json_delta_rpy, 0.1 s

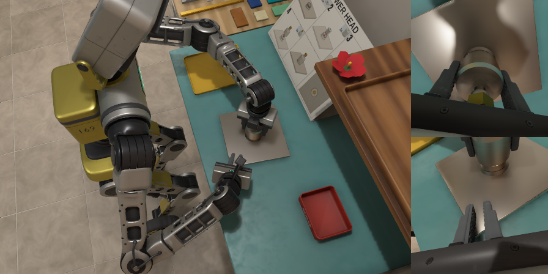R 331 -209 27, 40 73 -56, 88 -48 0, 14. L 414 -138 54, 0 0 -100, 78 -62 0, 58. Base. Camera 173 -593 1034, 7 43 -90, 96 -27 -5

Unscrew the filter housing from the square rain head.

{"left": {"rotation": {"roll": 0.0, "pitch": 0.0, "yaw": 4.7}, "grip": 0.44}}
